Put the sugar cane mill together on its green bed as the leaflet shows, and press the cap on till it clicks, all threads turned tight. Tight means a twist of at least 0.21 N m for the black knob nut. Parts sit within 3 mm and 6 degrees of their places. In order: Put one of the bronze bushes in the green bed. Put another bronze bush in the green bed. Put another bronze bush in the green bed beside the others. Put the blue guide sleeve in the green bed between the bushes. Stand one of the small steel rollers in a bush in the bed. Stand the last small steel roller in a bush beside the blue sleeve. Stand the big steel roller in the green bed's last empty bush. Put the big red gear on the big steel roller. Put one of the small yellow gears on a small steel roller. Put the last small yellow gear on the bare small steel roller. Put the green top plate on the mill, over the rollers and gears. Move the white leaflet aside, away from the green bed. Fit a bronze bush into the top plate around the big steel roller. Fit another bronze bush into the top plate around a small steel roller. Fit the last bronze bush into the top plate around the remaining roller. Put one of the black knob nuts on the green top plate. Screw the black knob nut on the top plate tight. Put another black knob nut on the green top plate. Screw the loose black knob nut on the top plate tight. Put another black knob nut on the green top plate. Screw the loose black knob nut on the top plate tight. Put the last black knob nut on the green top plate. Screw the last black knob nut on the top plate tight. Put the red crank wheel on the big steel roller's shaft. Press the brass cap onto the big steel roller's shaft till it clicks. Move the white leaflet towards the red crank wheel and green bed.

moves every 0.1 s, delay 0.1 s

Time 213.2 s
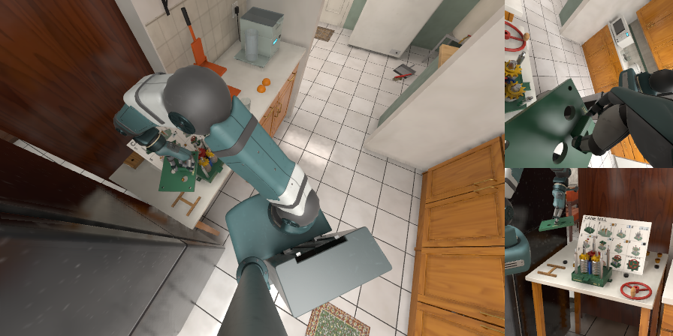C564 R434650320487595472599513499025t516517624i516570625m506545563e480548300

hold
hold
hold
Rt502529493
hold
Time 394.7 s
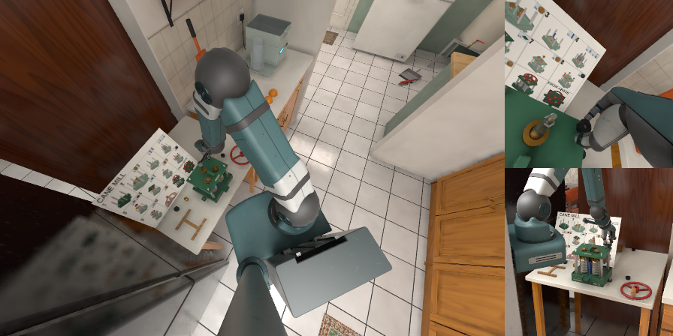C564 R441686357498600501428498570018t515523625i516567626m507545570e488552317

Rt485505500i514495500
Rt486507500i512493500
Rt495509499i505492499
Rt504512499i497489498
Rt510514498i493486496
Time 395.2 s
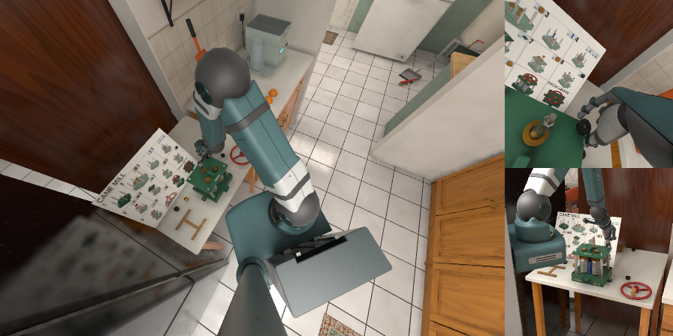C564 R441686357498600501428498570006t499531625i531560626m507545570e488552317

Rt512509499i494489497
Ri494490497
Rt512508499
Rt512508498i494491496
Rt512509498i493490496
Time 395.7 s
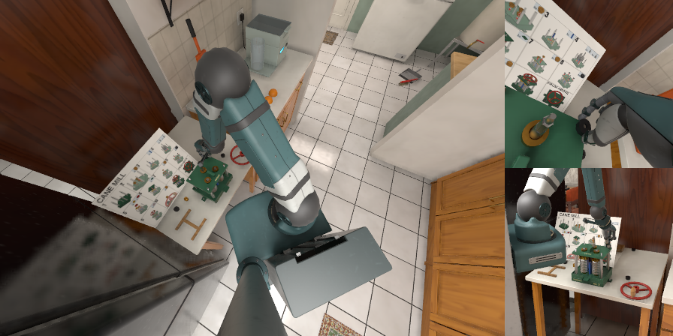C564 R441686357498600501428498570005t503531625i527559627m507545570e488552317

Rt513510497i493490495
Rt513511497i493489496
Rt513513497i495488496
Rt511514496
Rt506500500i497500500
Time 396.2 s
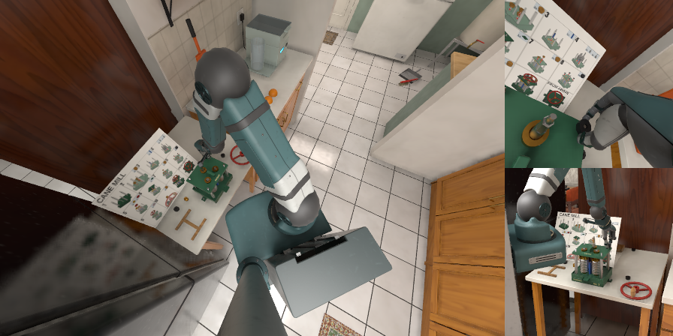C564 R441686357498600501428498570012t511527625i517563627m507545570e488552317

Rt504498499i498503499
Rt503496499i499504499
Rt499498499i503503499
Rt491500500i508501500
Rt486504500i513497500
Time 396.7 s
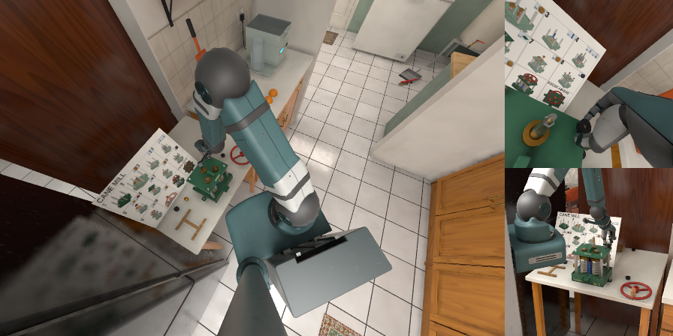C564 R441686357498600501428498570018t513523624i518567626m507545570e488552317

Rt485507500i513493500
Rt492508500i508492500
Rt500510500i500490499
Rt508513499i494487497
Rt510513498i493487496
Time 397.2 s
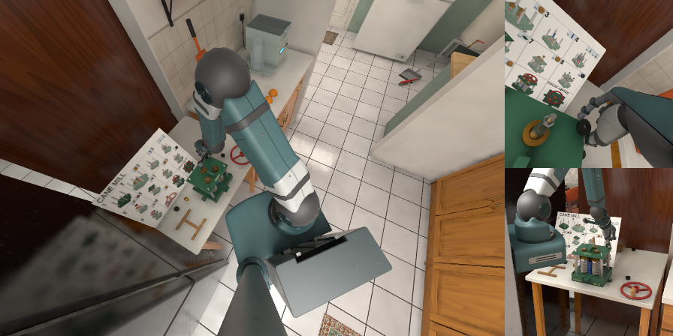C564 R441686357498600501428498570004t501532625i530558626m507545570e488552317

Rt511509499i494490497
Rt511508499
Rt512508498i494490496
Rt512509498i493490496
Rt513510497i493490495
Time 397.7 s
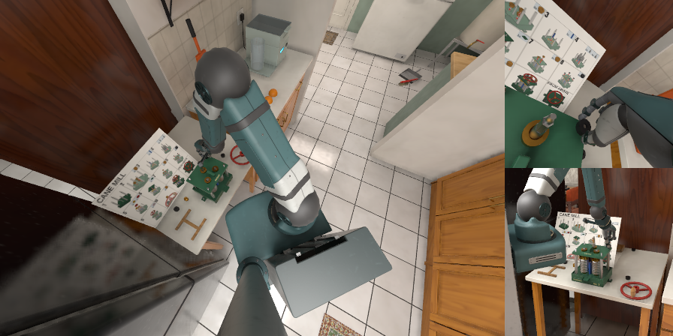C564 R441686357498600501428498570006t504530624i527559626m507545570e488552317

Rt513511497i493489496
Rt513513497i495488496
Rt512514496i496487496
hold
Rt503499499i497502499
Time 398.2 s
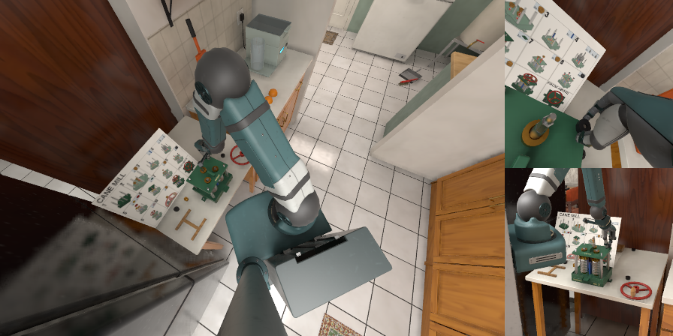C564 R441686357498600501428498570012t515527625i516563627m507545570e488552317

Rt501496500i499504500
Rt499496500i501504500
R500500500t494498500i506502500
Rt488502500i512498500
Rt485506500i514494500
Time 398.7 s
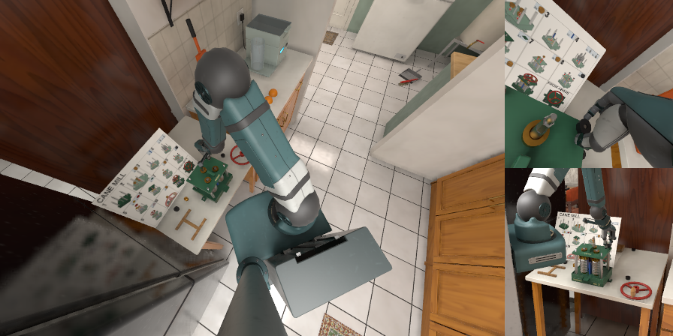C564 R441686357498600501428498570018t512523625i519567626m507545570e488552317

Rt489508500i511493500
Rt497509500i503491499
Rt506512499i496488497
Rt510513498i493486496
Rt511509499i494490497
